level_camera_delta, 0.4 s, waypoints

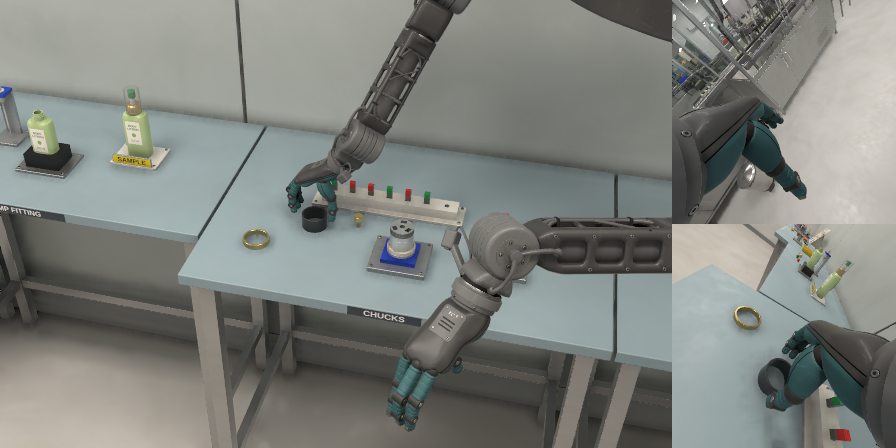R -50 1131 1505, 0 100 0, -91 0 42, 72, tips 15 3 124, 21 91 126, 4 90 125, -12 91 122. L 120 879 779, 0 100 0, 74 0 67, 96, tips 15 12 123, 21 -106 124, 4 -106 125, -13 -107 122. Base. Camera 1171, 0 61 79, 100 0 0

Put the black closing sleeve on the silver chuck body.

R501511500500499500501t500500500i500500500r500500500 L500500500 B500500500
